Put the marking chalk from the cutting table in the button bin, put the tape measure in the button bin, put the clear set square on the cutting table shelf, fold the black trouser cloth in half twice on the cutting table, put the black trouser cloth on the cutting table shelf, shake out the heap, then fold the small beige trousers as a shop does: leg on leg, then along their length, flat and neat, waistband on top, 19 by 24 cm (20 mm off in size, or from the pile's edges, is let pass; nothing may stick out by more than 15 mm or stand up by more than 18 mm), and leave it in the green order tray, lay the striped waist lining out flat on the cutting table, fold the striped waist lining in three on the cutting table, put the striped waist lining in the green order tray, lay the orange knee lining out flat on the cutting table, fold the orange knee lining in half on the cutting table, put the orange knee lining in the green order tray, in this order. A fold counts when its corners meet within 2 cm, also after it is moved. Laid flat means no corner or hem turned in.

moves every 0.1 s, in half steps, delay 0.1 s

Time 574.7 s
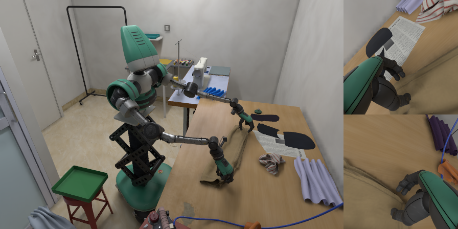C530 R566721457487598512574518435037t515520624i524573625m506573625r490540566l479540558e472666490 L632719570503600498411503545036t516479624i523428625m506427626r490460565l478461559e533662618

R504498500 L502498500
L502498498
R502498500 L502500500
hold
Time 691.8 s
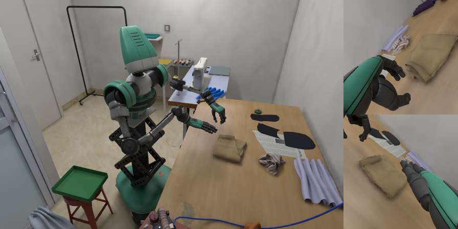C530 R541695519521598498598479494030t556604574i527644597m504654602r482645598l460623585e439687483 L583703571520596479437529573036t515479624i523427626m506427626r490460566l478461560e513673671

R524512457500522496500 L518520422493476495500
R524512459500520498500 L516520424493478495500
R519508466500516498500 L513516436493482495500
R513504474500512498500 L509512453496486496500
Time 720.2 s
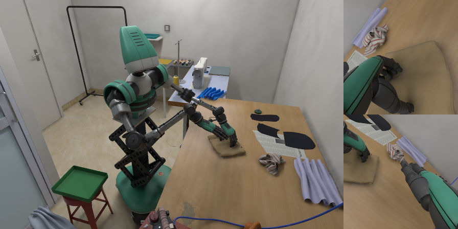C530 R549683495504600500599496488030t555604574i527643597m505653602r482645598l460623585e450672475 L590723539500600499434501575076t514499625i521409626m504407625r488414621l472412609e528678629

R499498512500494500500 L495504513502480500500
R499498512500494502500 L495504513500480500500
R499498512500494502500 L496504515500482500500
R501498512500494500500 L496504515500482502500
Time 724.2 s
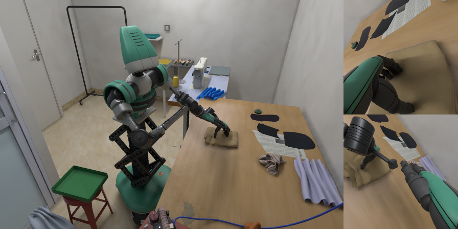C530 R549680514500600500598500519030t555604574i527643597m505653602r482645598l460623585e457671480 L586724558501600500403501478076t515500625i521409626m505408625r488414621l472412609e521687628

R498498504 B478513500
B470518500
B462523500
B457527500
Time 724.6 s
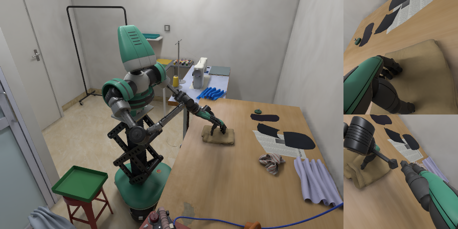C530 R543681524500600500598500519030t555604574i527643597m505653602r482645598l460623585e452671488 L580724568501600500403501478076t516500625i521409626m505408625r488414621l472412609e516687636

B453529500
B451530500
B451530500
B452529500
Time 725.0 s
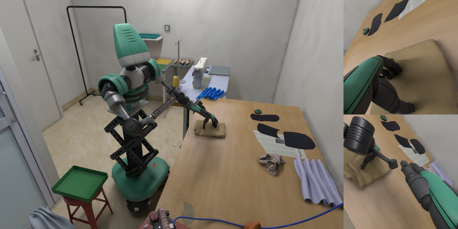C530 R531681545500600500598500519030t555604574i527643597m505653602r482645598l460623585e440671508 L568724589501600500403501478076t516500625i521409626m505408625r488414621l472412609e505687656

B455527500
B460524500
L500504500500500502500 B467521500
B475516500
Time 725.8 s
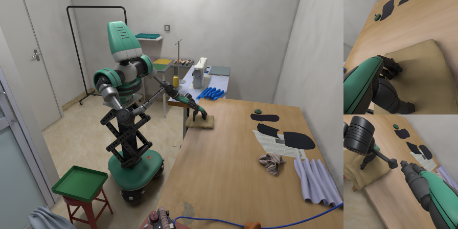C530 R516680571500600500598500519030t555604574i527643597m505653602r482645598l460623585e424671536 L553723614500600500403500478076t515500625i521409626m505408625r488414621l472412609e489687684

hold
hold
Lt501499500
hold
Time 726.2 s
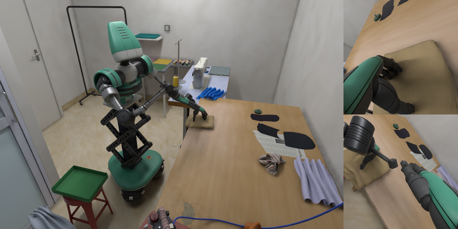C530 R517680570500600500598500519030t555604574i527643597m505653602r482645598l460623585e425671535 L553724614500600500403500477077t515501624i521409626m504409625r488414621l472412609e489687684

hold
hold
hold
L498500500
L496500502
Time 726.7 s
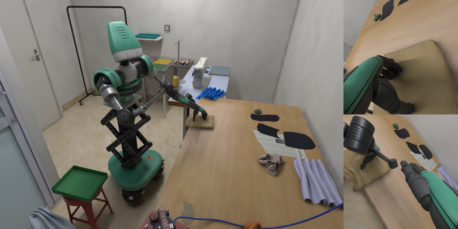C530 R517680570500600500598500519030t555604574i527643597m505653602r482645598l460623585e425671536 L553724614500600500403500477076t515500624i521409626m504408625r488414621l472412609e489687684

L494502503
L490504503
L488502503
L488502503
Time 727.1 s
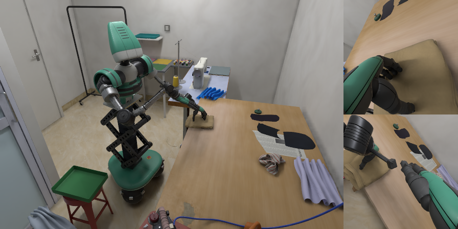C530 R517681570500600500598500519030t555604574i527643597m505653602r482645598l460623585e425671536 L552723614500600500403500478076t515500624i521409626m504408625r488414621l472412609e489687684

L492504503
L494504503
hold
hold
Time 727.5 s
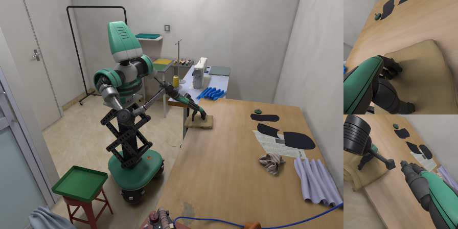C530 R517680570500600500598500519030t555604574i527643597m505653602r482645598l460623585e425671536 L551724615500600500403500478076t516500624i521409626m504408625r488414621l472412609e488688685

hold
R498500498 L496490500500500498500
R493502495500500498500 L496474498502502496500t500493501i500504500m500503500
R491504489 L496456498501506494500t500481500i500510500m500506500
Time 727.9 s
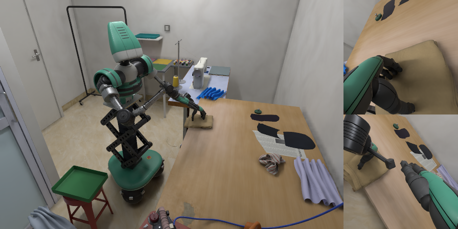C530 R517681570500600500598500519030t555604574i527643597m505653602r482645598l460623585e424671535 L551722615501600500403501478076t516500624i521409626m504408625r488414621l472412609e488688686

R487506487500500496500 L494446501501508490500t501470498i500515499m500509499
R487506487502500496500 L482456504500514484500t501470496i500516499m500510500r500502500l500503500
R487506487 L468474505500520480500t499510500i500495500m500500501r500499500l500500501
R486506485500500498500 L460486506500522478500t499520501m500497501l501500500
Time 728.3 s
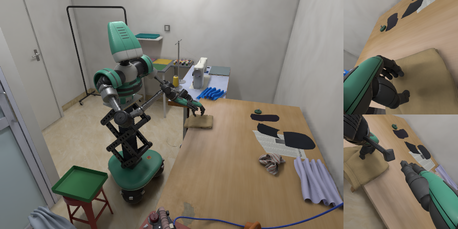C530 R515682568503600500598497519030t555604574i527643597m505653602r482645598l460623585e420673534 L549713615509600500402509484037t516473623i521424625m504417624r488414621l472413609e489687689

R489504489500500498500 L468490505498518482500i500489500l501499500
L484496504l500499500
Ll499496499
Ll499496499
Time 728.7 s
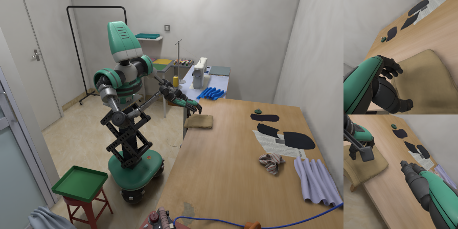C530 R512683566504600501598496519030t555604574i527643597m505653602r482645598l460623585e417674532 L543711616521598498402521496063t515492624i521414625m504414626r488413621l473414610e486687697

L500500500500500500500
R498500498 L496498500500502498500
R496500496500500498500 L488494503499506494500
R493502493 L480492504499512488500
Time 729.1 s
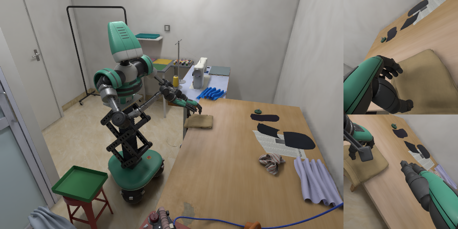C530 R512683565504600501598496519030t555604574i527643597m505653602r482645598l460623585e417674532 L543711616521598498402521497064t515493624i521413625m504414626r488413621l473411609e486687698

R489504491500500498500 L470488505500518482500
R489506487502500498500 L462488506500520480500
R489506487502500496500 L460488506500520480500
R487506487 L463488508500522478500
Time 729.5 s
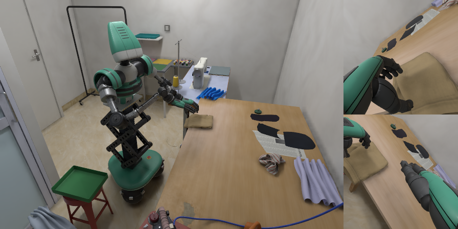C530 R511684563506600501598494519030t555604574i527643597m505653602r482645598l460623585e414675531 L537709617533594494406534509064t515493624i521413625m504414626r488413621l473411609e484687705

R487506487500500498500 L463488508500522478500
R489506489500500498500 L467488508498520482500
R493504491500500498500 L474490505499516486500
R495502492500500498500 L482494504499510490500
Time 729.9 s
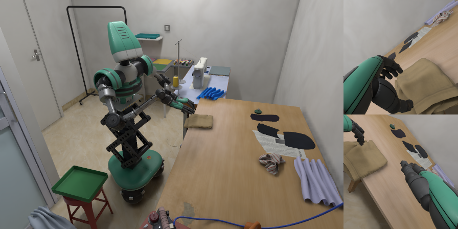C530 R508685561508600501598492519030t555604574i527643597m505653602r482645598l460623585e410676530 L530706619546588487415547522064t515493624i521413625m504414626r488413621l473411609e481684715

hold
hold
hold
L500502498500500498500t500505500i500495500m500495500r500495500l500496498
L496504498500500496500t500511500i500490500m500489500r500490500l500492497
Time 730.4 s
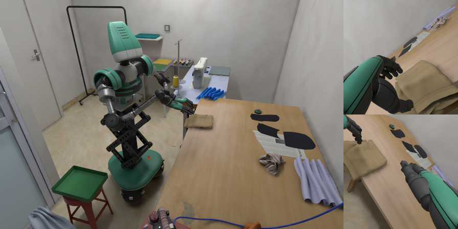C530 R508685560508600501598491519030t555604574i527643597m505653602r482645598l460623585e408676529 L529706619548587485417550525064t515493624i521413625m504414626r488413621l473411609e480682718

L492508499500498496500t500512500i500489500m500488500r500489500l500490496
L492510499499498494500i500492500r500491500l499491496
L492512499497498492500
L492512499497498492500t500501500
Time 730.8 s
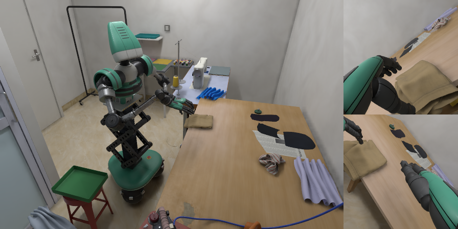C530 R508685560508600501598492519030t555604574i527643597m505653602r482645598l460623585e408676529 L528707619550585485418552524085t515504625i521403625m504403626r488403621l473403606e479684718

L492512499499498492500
L492512499499498492500e498504498
L492514499497498494500
L492512499497498494500
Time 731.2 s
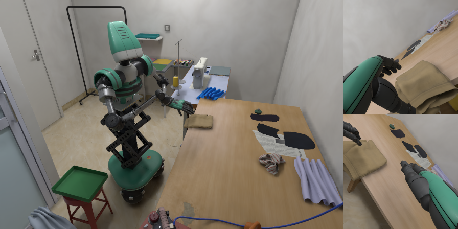C530 R508685560508600501598492520030t555604574i527643597m505653602r482645598l460623585e408676529 L526710618556581485422558522090t515506624i521401625m504401626r488400621l473403606e477685717

L492510499499500494500
L494506499500500496500
hold
L500500500
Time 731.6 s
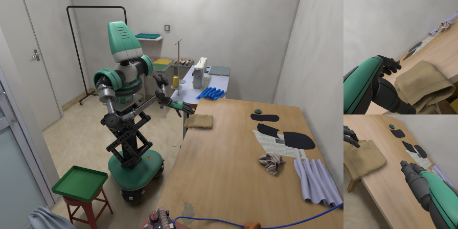C530 R508685560508600501598492520030t555604574i527643597m505653602r482645598l460623585e408676529 L525712618559579484424561521090t515506624i521401625m504401626r488400621l473403606e476686717

hold
hold
L500506500500498496500
L500514498497498490500
L498524498497498486500
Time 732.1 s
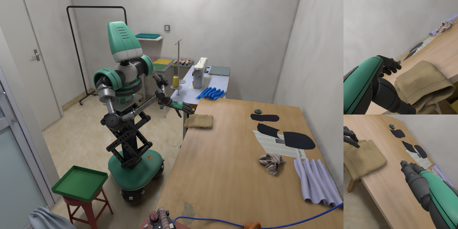C530 R508685560508600501598492520030t555604574i527643597m505653602r482645598l460623585e408676529 L525713618561578485425563520090t515506624i521401625m504401626r488400621l473403606e476687716

L496532498496498482500
L494536499494498481500
L494536499494500479500
L494538501496500480500
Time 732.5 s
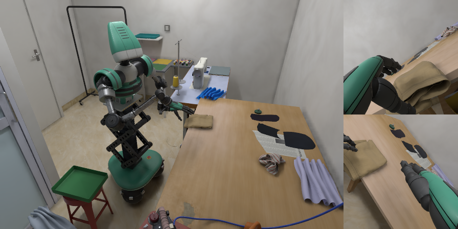C530 R508685560508600501598492519030t555604574i527643597m505653602r482645598l460623585e408676529 L525719618571568483434573516090t515506624i521401625m504401626r488400621l473403606e472690715

L494540501496500480500
L494538501496500480500
L496536500496500480500
L504530500496500484500
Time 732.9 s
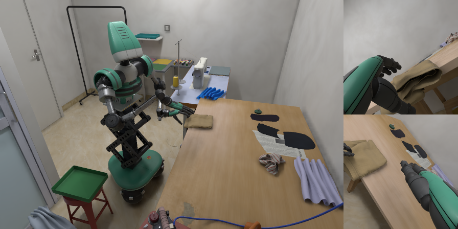C530 R508685560508600501598492519030t555604574i527643597m505653602r482645598l460623585e408676529 L524726618579558481444582514090t515506624i521401625m504401626r488400621l473403606e469693712

L514522497497500488500
L527512493
L537506492
L539502492e519494486
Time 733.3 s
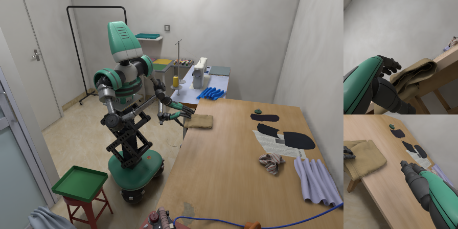C530 R508685560508600501598492520030t555604574i527643597m505653602r482645598l460623585e408676529 L528731617584550480452587512090t515506624i521401625m504401626r488400621l473403606e469695708

L537500490e519494486
L531500493
L524500495
hold
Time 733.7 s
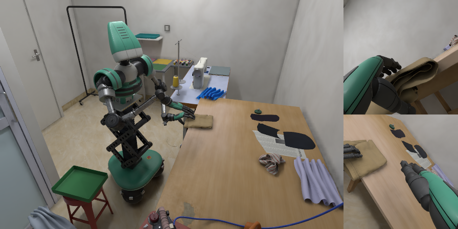C530 R508685560508600501598492520030t555604574i527643597m505653602r482645598l460623585e408676529 L536731615584550480451587512090t515506624i521401625m504401626r488400621l473403606e472695705

L504498500
L500500500
hold
L500498500t500497500i500503500m500502500r500504500l500503502
L498492500t500495500i500505500m500504500r500506500l500505502
L496486502m500504500r500506500
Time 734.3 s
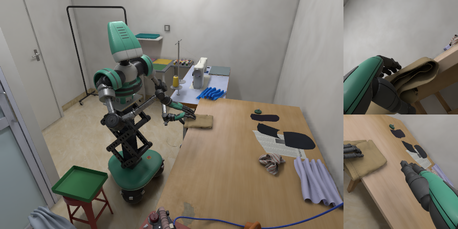C530 R508685560508600501598492519030t555604574i527643597m505653602r482645598l460623585e408676529 L537731614584550480451587512089t515505624i521401626m504401626r488401621l473404606e472695705

L496484502t500496500i500504500m500505500r500506500
L496482500t500495500i500504500m500505500r500506500l500506501
L496482500i500505500m500505500r500506500l500508501
L496482500t500495500i500504500m500505500r500506500l500507501
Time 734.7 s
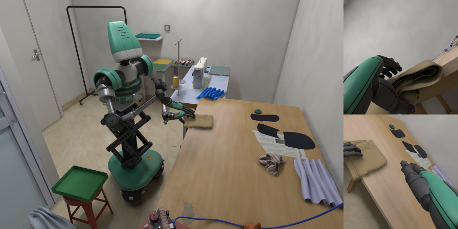C530 R508685560508600501598492519030t555604574i527643597m505653602r482645598l460623585e408676529 L536728615584550480451587512079t515500624i521407625m504406626r488408621l473408608e473694706

L496482500t500496500i500505500m500505500r500505500l500506500
L496484500t500495500i500505500m500505500r500505500l500505500
L496492502t500495500i500505500m500505500r500505500l500505500
L496498502t500495500i500505500m500505500r500505500l500505500
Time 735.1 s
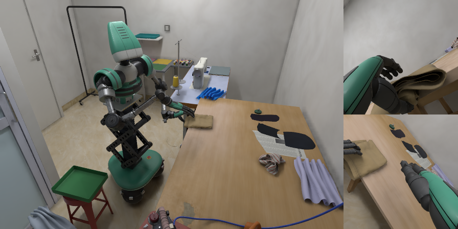C530 R508685560508600501598492519030t555604574i527643597m505653602r482645598l460623585e408676529 L535724615584550480451586512066t515495624i521413625m504413626r488415621l473419609e473693708

L496502500t500495500i500505500m500505500r500505500l500505500
L494502501t500495500i500505500m500505500r500505500l500505500
L494502501t500495500i500505500m500505500r500505500l500505500
L496502500t500495500i500505500m500505500r500505500l500505500
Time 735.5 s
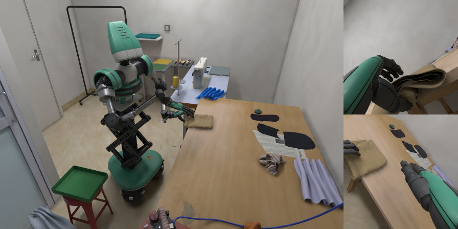C530 R508685560508600501598492519030t555604574i527643597m505653602r482645598l460623585e408676529 L534724615584550480451587512055t515490624i521419625m504419626r488422621l473425609e472693708

L496504500t500495500i500505500m500505500r500505500l500505500
L496504500t500495500i500505500m500505500r500504500l500505500
L496502500t500495500i500505500m500505500r500504500l500505500
L496502500t500495500i500505500m500506500r500504500l500505500
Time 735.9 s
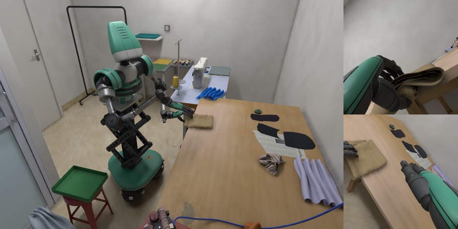C530 R508685560508600501598492520030t555604574i527643597m505653602r482645598l460623585e408676529 L533725615584550480451587512044t515485624i521426625m504426626r488428621l472431609e472693708

L494502501t500495500i500505500m499506500r500504500l500505500
Lt500494500i500505500m499506500r500504500l500505500
L496502500t500494500i500506500m500506500r500504500l500505500
L496502500t500494500i500506500m500506500r500504500l500505500
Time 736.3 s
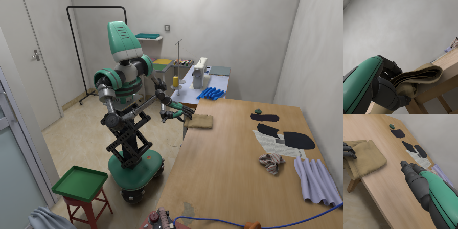C530 R508685560508600501598492520030t555604574i527643597m505653602r482645598l460623585e408676529 L532726615584550480451587512033t515480625i521432626m504433626r488432621l472437609e472694708

L494502503t500494500i500506500m500506500r500504500l500505500
L494502503t500494500i500506500m500506500r500504500l500505500
L496504502t500493500i500506500m500506500r500504500l500505500
L496504500t500493499i500507499m500507499r500504500l501505500
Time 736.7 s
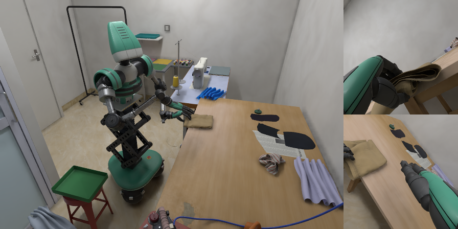C530 R508685560508600501598492520030t555604574i527643597m505653602r482645598l460623585e408676529 L531726616584550479451587512021t515475625i521438626m504439626r488437621l472443609e471694708

L494502501t500492499i500508499m500507499r500504500l501505500
L494502501t500491499i500508499m500508499r500505500l501505500
Lt500497499i500508499r500505500l500503500
Lt501490498i500506498m501505498r500507500l500501500
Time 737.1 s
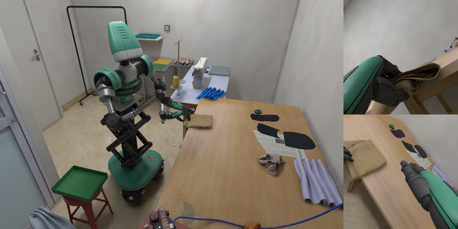C530 R508685560508600501598492519030t555604574i527643597m505653602r482645598l460623585e408676529 L531727616584550479451587512015t514472625i521442626m504443627r488441622l473449609e471694708

Lt502477493i499513495m501509495r500510500
Lt504466488i498517493m501511494
Lt504465486i498519492
Lt504467487m501511495r501507497
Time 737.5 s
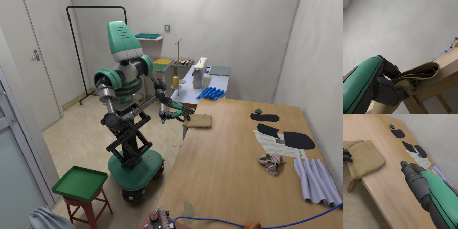C530 R508685560508600501598492520030t555604574i527643597m505653602r482645598l460623585e408676529 L530727616584550479452587512010t515470625i521444626m504445626r487448623l473451609e471694708

hold
Ll500501500
hold
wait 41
L504494502500500504500
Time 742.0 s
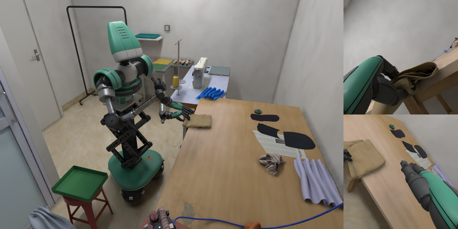C530 R508685560508600501598491520030t555604574i527643597m505653602r482645598l460623585e408676529 L530727616584550479452587512009t514469625i518444626m504445627r487450623l472451609e471694708

L508484499501500508500
R500500500 L510472499503500514500
L512462499504500516500m500511494
L512456499504500518500e520484514
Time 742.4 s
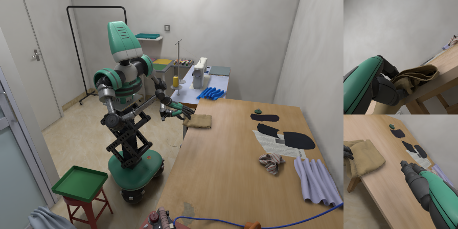C530 R508685560508600501598492520030t555604574i527643597m505653602r482645598l460623585e408676529 L531724616581555480447584513009t515468625i518444626m504445627r487450622l472451609e472693710

L512454497504500518500e521484510
L518456496504498516500m502511495e519484506
L522456496504500516500t504468487
L524458495504500516500
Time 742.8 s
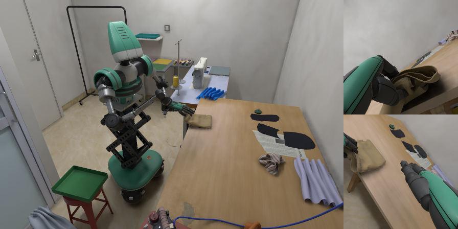C530 R508685560508600501598491519030t555604574i527643597m505653602r482645598l460623585e408676529 L534714615573566483436575516009t515469625i518444626m504446626r487451622l472451609e475689712

L523458494502500516500
L523458494502500516500
L524456495504500516500
L524458495504500518500
